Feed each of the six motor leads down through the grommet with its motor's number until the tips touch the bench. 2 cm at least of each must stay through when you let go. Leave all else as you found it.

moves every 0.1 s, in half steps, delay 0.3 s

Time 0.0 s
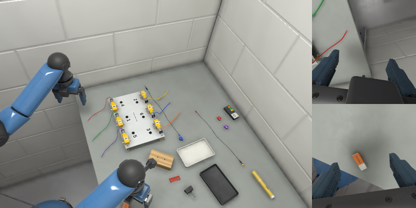C552 R498725316504600504588498452094e436686264 L425725416502600502400502508094e379692354

hold
R500494500 L500494500
R500480500e500482500 L500480500e500482500
R500464500e500464500 L500464500e500464500
R500454500e500456500 L500454500e500456500
R498450499e502458501 L498450499e502458501
R498452499e502458501 L498452499e502458501
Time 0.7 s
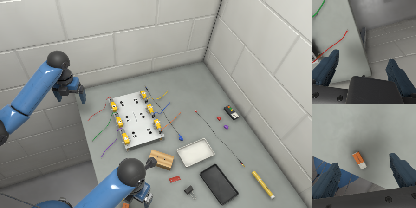C552 R498720316504600504588498452094e436683264 L425720417502600502400502508094e379688354

R500456500e500458500 L500456500e500458500
R500462500e500458500 L500462500e498458499
R500474500e497460497 L500474500e498460496
R498490499
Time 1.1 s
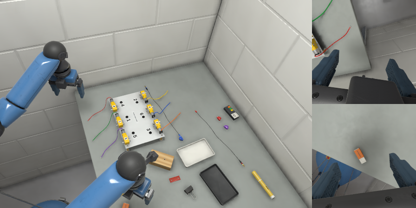C552 R498710316504600504588498452094e437673264 L425710416502600502400502508094e379678355

L498498499
hold
hold
L502498501
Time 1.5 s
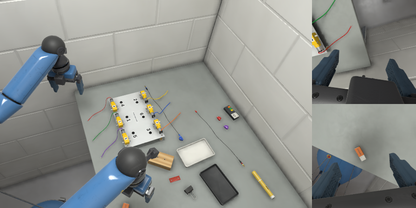C552 R497707316504600504588498452094e436668264 L425707416502600502400502508094e379673354

hold
R500498500 B503500500
B509499500
B515498500
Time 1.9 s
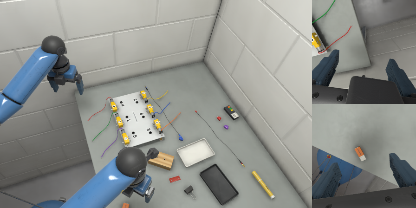C552 R498707316504600504588498452094e436668264 L425707416502600502400502508094e379673354

B520497500
B525497500
B529497500
B532497500
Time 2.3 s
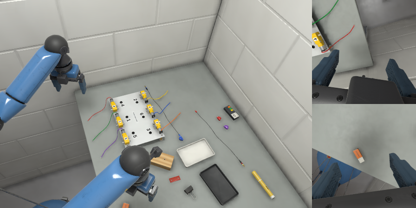C552 R503706317504600504588498452094e442668265 L430706418502600502400502508094e385673356

B534496500
B535496500
B535496500
B534496500
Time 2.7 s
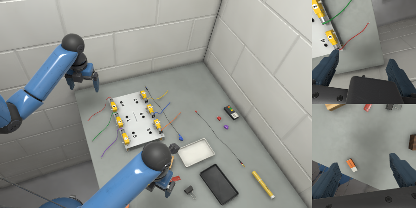C552 R515707321504600504588498452094e452668268 L442707421502600502400502508094e394673358

B532496500
B529497500
B526497500
B521498500
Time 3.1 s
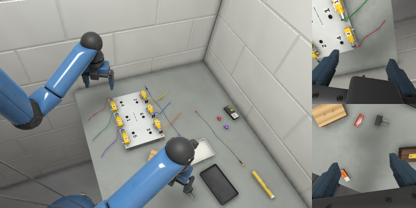C552 R530707325504600504588498452094e466668272 L457707425502600502400502508094e409673363

B516498500
B510499500
hold
hold
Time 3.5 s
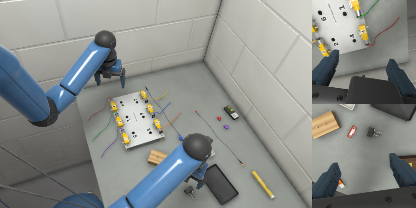C552 R541707328504600504588498452094e479668276 L468707429502600502400502508094e422673366

hold
hold
hold
hold
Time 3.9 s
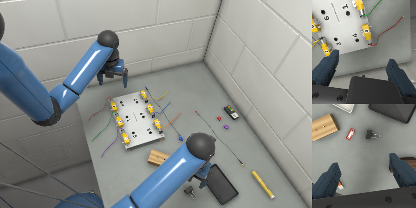C552 R541707328504600504588498452094e480668276 L469707429502600502400502508094e423673366

R496502499 L514500499500500500460
R484500497503502500500 L529500496503502500460
R471500497513506497500 L555502491508508499460
R463504495524510496500 L577506488514514499500
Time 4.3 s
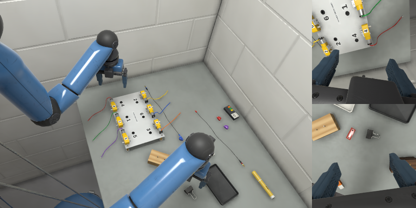C552 R541707328504600504588498452094e480668276 L470707429502600502400502508094e423673367

R460506492529512496500 L591510487518516497460
R460508492534514494500 L598514485519516495460
R460510492535514492500 L604520484519516495465
R458512494533512491500 L605524486519516495500
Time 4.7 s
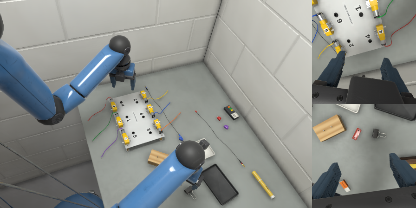C552 R535707328507599515585503447094e474671271 L483708427503600509401502516064e426673367

R458512494532510490500 L602528486519516495500
R457512493532510490500 L600534486518516494500
R457512493531510487500 L597538487519516492500
R458510494531510484500 L592542486519516492500
